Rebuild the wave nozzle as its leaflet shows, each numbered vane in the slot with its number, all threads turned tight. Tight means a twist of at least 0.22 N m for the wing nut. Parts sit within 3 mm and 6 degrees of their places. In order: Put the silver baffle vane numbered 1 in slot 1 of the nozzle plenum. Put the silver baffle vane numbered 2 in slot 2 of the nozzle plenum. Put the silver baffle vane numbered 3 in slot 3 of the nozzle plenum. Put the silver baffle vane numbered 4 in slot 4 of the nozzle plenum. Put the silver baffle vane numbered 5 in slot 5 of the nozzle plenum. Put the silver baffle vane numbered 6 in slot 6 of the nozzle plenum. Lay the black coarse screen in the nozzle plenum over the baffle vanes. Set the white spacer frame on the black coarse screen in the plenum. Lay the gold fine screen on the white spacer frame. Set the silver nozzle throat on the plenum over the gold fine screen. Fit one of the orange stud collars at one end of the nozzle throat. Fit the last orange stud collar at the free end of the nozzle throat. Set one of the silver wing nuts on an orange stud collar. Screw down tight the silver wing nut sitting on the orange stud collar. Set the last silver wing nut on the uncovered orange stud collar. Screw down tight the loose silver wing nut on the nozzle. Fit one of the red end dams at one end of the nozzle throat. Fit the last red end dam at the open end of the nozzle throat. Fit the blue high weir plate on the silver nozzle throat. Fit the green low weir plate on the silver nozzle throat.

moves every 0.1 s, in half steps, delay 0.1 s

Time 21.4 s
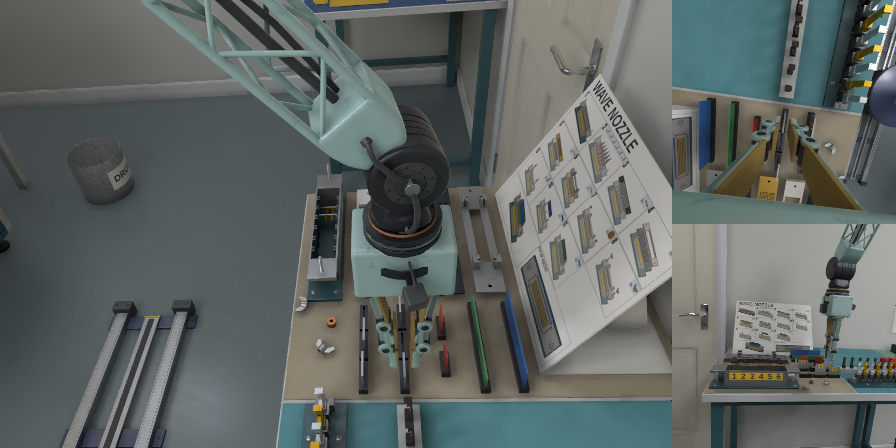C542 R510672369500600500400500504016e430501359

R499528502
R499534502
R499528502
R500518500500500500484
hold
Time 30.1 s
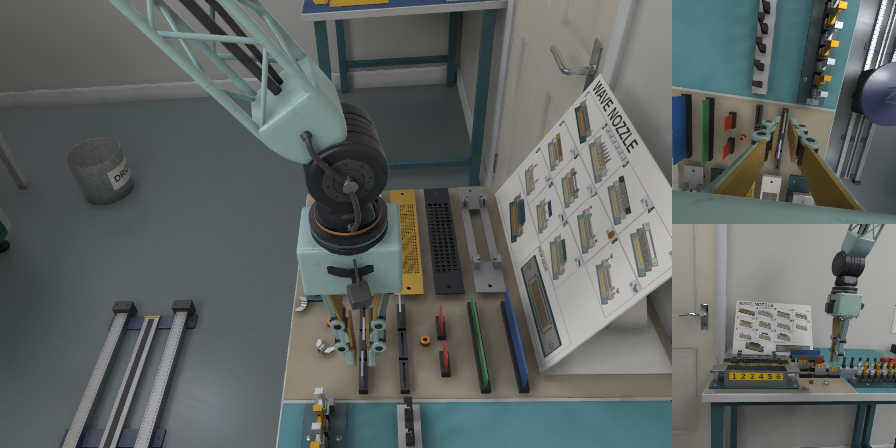C542 R495670370500600500400500504016e424492360

R500528500
R499532502
R499528502
R502518501500500500484
R500506500
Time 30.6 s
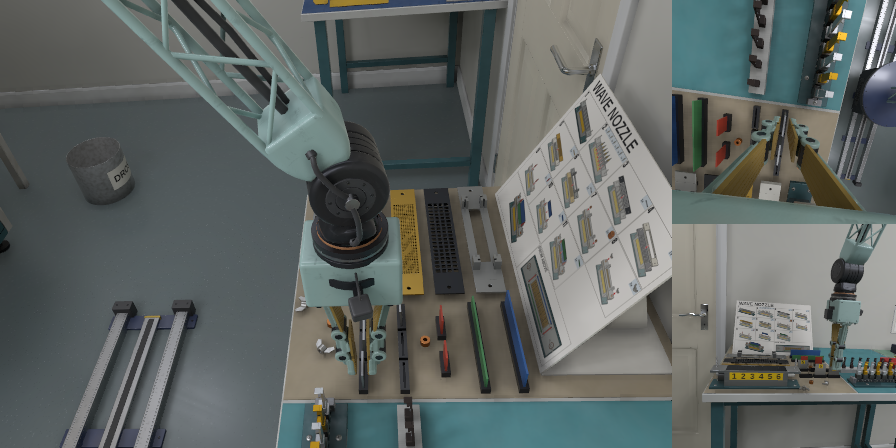C542 R495677370500600500400500504016e427496361

R500502500
hold
hold
hold
R500498500
R500488500
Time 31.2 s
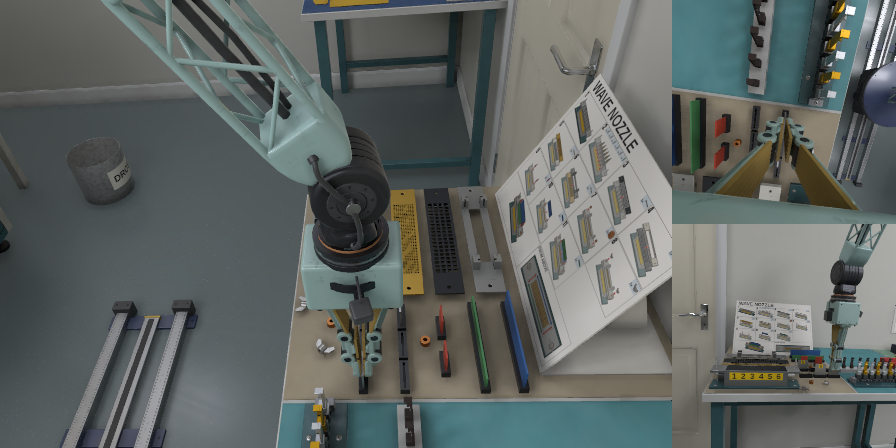C542 R495677370500600500400500504002e427496361

R500472500
R500444500500504500500
R499420504500512500500
R496408517501528498500
R493412532503546499500
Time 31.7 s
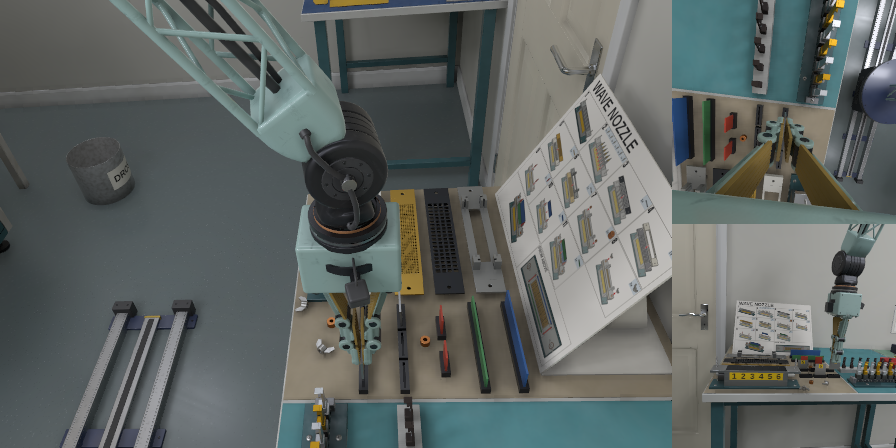C542 R495664371501600500401501510002e419486360

R489430555503560499500
R485450577503566499500
R480474598503566499500
R477490610503562499500
R477498617504562498500
